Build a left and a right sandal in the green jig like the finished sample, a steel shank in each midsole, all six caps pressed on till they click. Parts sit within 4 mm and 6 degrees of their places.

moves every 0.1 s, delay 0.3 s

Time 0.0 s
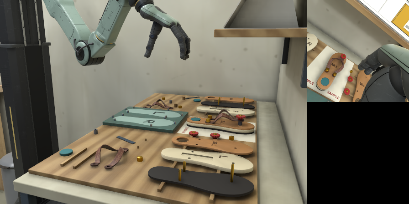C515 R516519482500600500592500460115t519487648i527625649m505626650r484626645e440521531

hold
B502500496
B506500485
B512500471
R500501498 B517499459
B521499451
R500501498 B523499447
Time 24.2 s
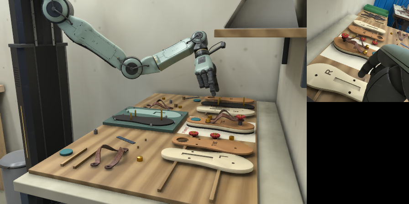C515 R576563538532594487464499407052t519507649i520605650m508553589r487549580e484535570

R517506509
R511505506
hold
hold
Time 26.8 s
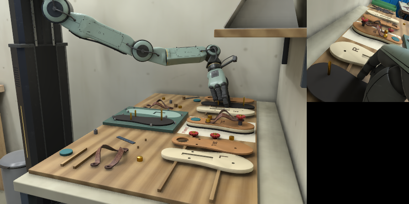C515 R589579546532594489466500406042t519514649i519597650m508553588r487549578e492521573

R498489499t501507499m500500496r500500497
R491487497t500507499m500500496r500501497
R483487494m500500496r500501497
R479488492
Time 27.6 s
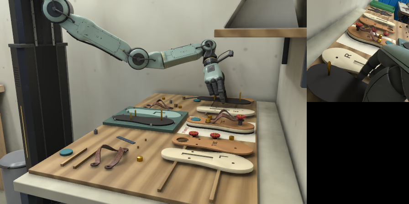C515 R581572543532594489466501406039t519516649i520595650m508553578r487550570e484535571

hold
hold
hold
hold
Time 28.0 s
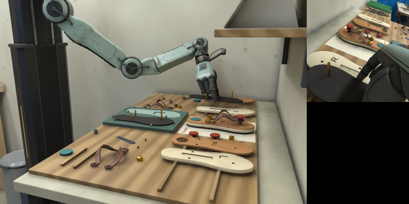C515 R573570540532594489466501406038t519517649i519594650m508554578r487551569e479542570

R499500500
Re498497500
Re498493500
Re497490500
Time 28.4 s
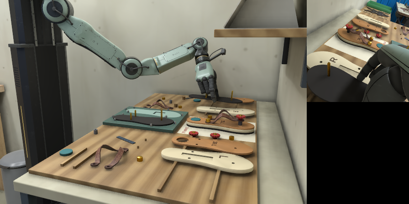C515 R573570540532594489466500406037t519518649i519593650m508554578r487551569e479541570

R500501500e497488500
Re497486500
Re497486500
Rt501507499i501493499e497486500
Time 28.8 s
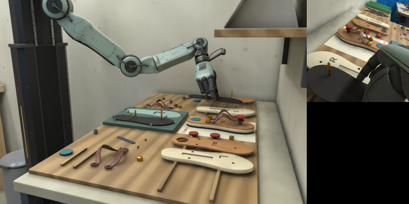C515 R573570540532594489466500406036t519518649i519593650m508554578r487551569e478537570

Re497488500
R500499500e498490500
Re499493500
hold
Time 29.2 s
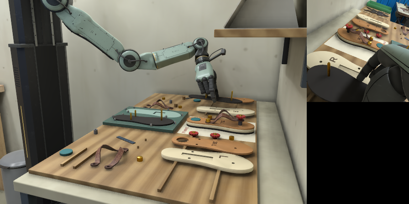C515 R574570540532594489466500406036t519518649i519592650m508554578r487551569e477531570

hold
R489497497
R478495493
R467494489
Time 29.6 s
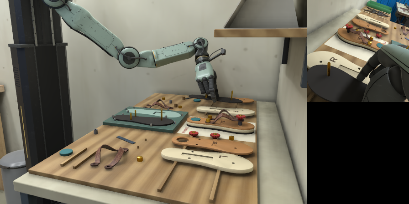C515 R573570540532594489466500406035t520519649i519592649m508554578r487551569e477529570

R460495486
R455497483
R453497482
R452498482
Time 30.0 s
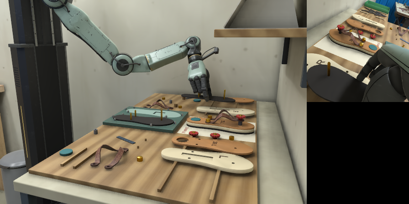C515 R560568535532594489466501406035t520519649i519592649m508554578r487551569e466540567

R452499482
R451500482
R451501482
R452502482
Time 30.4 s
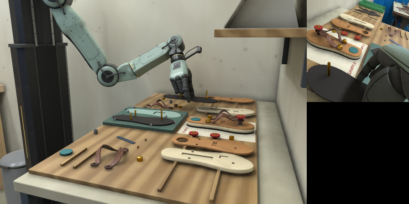C515 R539567527532594489466501406035t520519649i519592649m508554578r487551569e449552563

R453503483
R457505484
R463506486
R473507490
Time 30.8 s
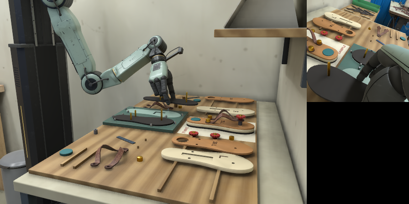C515 R517568519532594489466501406035t520519649i519592649m508554578r487551569e431559561

R483508494
R492505497
hold
R500500500499501500500
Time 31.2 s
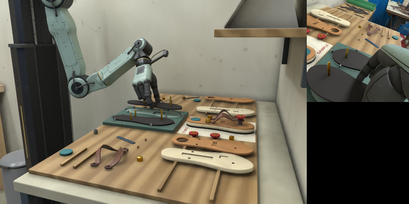C515 R505571514532594489466501406035t520519649i519592649m508554578r487551569e419562560

hold
hold
R501501501497498499500
R501502503494497498500
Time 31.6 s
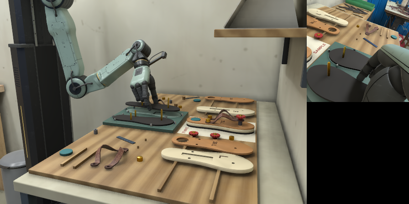C515 R504572514532594488465500406035t520519649i519592649m508554578r487551569e418562561

R500504503495497498500
R500505502497498499500
R500506500
R500507500
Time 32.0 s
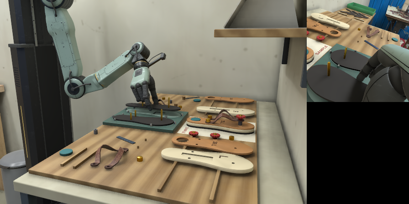C515 R505573515534592484469495405035t520519649i519592649m508554578r487551569e415563562

R500505500
R500503500t500504500i501496500
Rt500501500i500499500
Rt500499500i499500500
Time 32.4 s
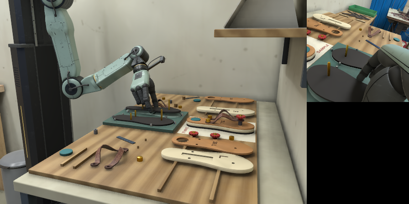C515 R505575515535592483469494405035t520519648i519592649m508554578r487551569e413563562

Ri500501500
Rt499498500
hold
Rt499495500i500502500
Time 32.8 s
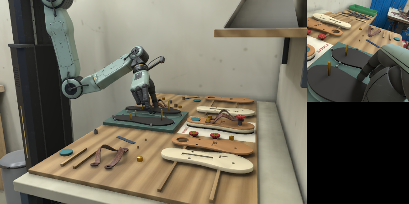C515 R505575514535592483469494405036t520519648i519594650m508554578r487551569e413563562

Rt499491500i500506500m500499504r500499503
Rt499490500i500507500m500499507r500499506
Rt498491500i500504500m500500507r500499507
Rm500500507r500499506
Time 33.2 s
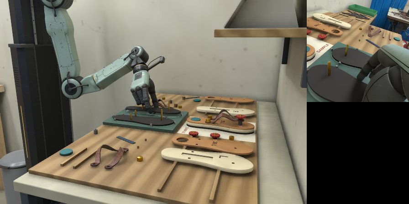C515 R505575514535592483469494405042t520515648i519599650m508553580r487550571e413563562

Rt498495500r500499504
Rm500500503
Rt498497500r500500501
Rt498498500r500500501
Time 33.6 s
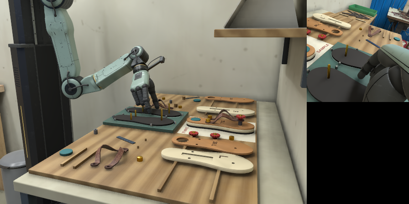C515 R505575514535592483469494405048t520510649i519601650m508553588r487548578e413563562

Rt497499500m500500501
hold
R500501500t497497500i500502500
R500494499t498496500i500504500
R501486496t498497500i500502500
R505479486t501499500i500502500
R508476473500501499500t501501500
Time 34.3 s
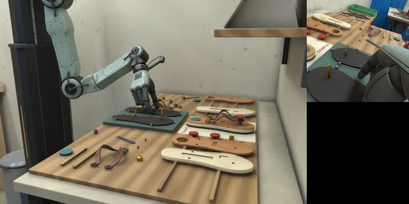C515 R505574514535592483469494405052t518507649i519603650m508553590r487548580e413563562

R512479462
R514483455t501501500
R515486452500500499500
R515489452
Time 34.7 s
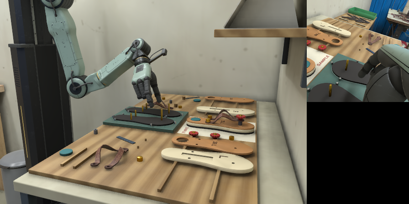C515 R509564501536592483468495405053t519506649i519605650m508553590r487548580e423561558

R515492451500501499500
R515494451
R516496450500501499500
R516497450
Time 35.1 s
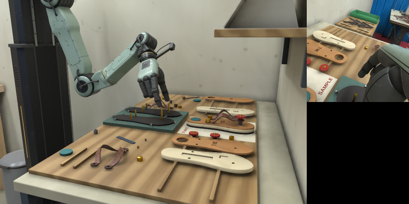C515 R515560482536592484468496405053t519507649i519605650m508553590r487548580e434557549

R516498451500500499500
R516499451500500498500
R515501450500501498500
R515502450
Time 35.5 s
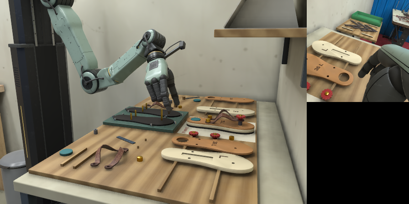C515 R524558457537592485467498405053t519507649i519605650m508553590r487548580e444551537

R516503451
R516505452500501499500
R515507453
R514508455500500498500
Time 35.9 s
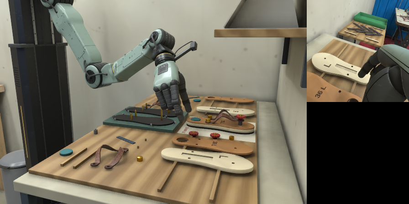C515 R530559437538592485467499406053t519507649i519605650m508553590r487548580e452541524

R513511461
R511513467
R509514474499501499500
R506515484
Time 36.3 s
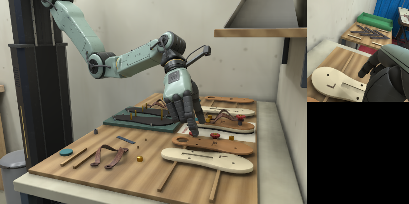C515 R536563418539591486466500406053t519507649i519605650m508553590r487548580e458529512

R503512493
R501506498
hold
R500501501500500500500
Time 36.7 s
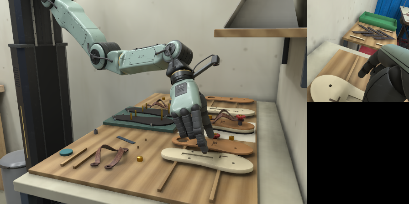C515 R539569409539591486466500406053t519507649i519605650m508553590r487548580e461522506

hold
R500505501
R500512501
R500517502
R500517501500500499500
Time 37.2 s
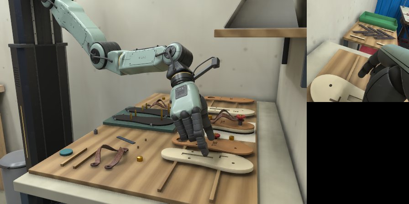C515 R539569409539591486466500406053t520507649i519605650m508553590r487548580e461522507

R500515500
R500510500
R500505500t500503500i500496500
Rt500505500i500494500
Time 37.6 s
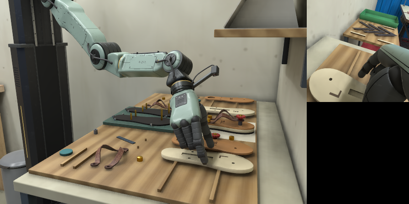C515 R539577410540591486466500406053t519507649i519605650m508553590r487548580e461522507

R500501500t500505500i500494500
Rt500504500i500494500
Rt500504500i500495500
Rt500499500i500499500
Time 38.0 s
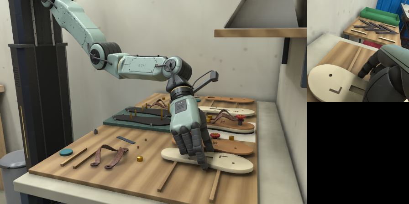C515 R539579410540591486466500406046t520511649i519600650m508553590r487548580e461522507

Rt500504500i501497500m500500499r500500499
Rt500508500i501493500m500500496r500500497
Rt500511499i501490499r500500496
R500495501m500500496r500500496
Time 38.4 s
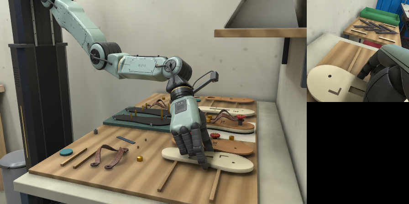C515 R539579410540591486466500406045t520511649i519597650m508553589r487548580e461522507

R499488503t501511499i501489499m500500496r500500497
R497484509m500500496r500500497
R494483519m500500496r500500497
R492485527m500500496r500501497
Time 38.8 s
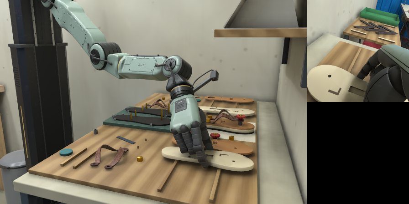C515 R539577410540591486466500406042t519513648i520596650m508553584r487548575e460523507

R491487533m500500496r500501497
R489489538
R487491541m500501497r500501497
R486492547
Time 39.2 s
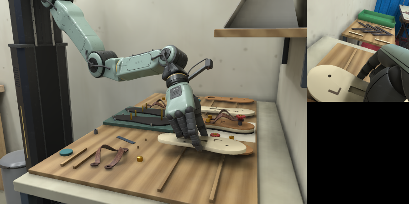C515 R535569423540590485466500406042t519513648i520596650m508553578r487549570e455534515

R485492551
R485493552r500502499
R485495552
R484496552
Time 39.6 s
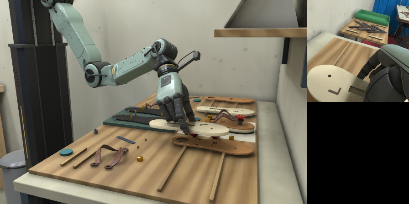C515 R529565441540590485466500406043t519513648i520596650m508554576r487550568e448545528

R484496553501499501500
R484497553
R485497553
R485498552
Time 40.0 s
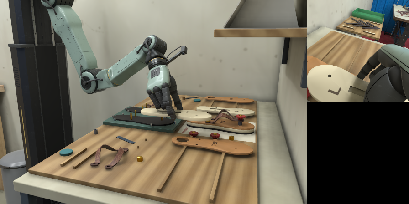C515 R521563465540590485466500406043t519513648i520596650m508554576r487552567e439554541

R485499553
R484499553
R485500551
R486501547
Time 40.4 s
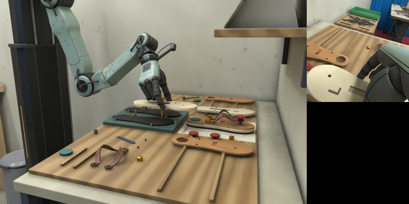C515 R514562488540590485466500406043t519513648i520596650m508554576r487552567e430559552

R488502541
R491503531
R495503520
R498502509
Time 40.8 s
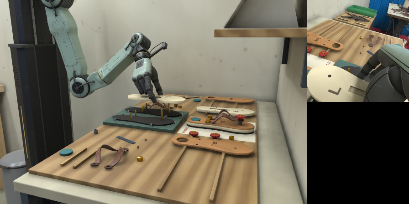C515 R506562511540590485466500406043t519513648i520596650m508554576r487552567e422561559

hold
hold
hold
R500501500500499500500
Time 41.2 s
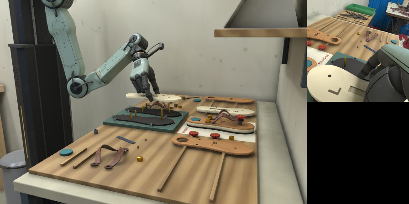C515 R505563514540591486466500406043t519513648i520596650m508554576r487552567e419562561

R500503500
R500504500
R500505500
R500506500
R500505500
